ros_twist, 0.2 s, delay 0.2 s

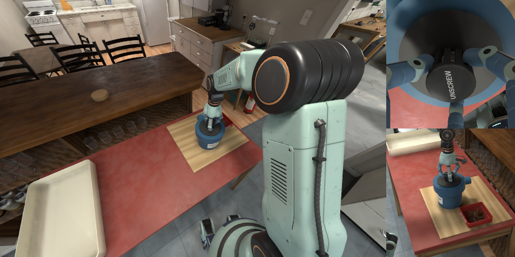R 506 43 185, 0 0 -100, -81 -58 0, 41, tips 0 -28 145, 28 7 145, -20 21 145. Base. Camera 48 200 731, 62 -8 -78, -13 -99 0

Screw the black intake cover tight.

twist: {linear: {x: 0.000, y: 0.000, z: 0.000}, angular: {x: 0.00, y: 0.00, z: 0.00}}
gripper: {position: 0.049}
thumb: {thumb_x: 0.000, thumb_y: -0.029, thumb_z: 0.001}
index: {index_x: 0.019, index_y: 0.010, index_z: 0.002}
middle: {middle_x: -0.018, middle_y: 0.014, middle_z: 0.002}
cmd_vel: {linear: {x: 0.000, y: 0.000}, angular: {z: 0.00}}
